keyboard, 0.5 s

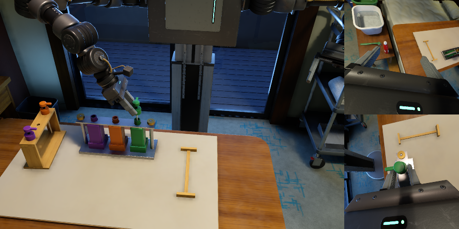R -126 616 830, 54 84 -2, -3 0 -100, 31. L 467 473 759, -42 64 -64, -85 -3 53, 110. Base. Camera 820, 0 61 79, 100 -1 0

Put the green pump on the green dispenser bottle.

R> f21 x10
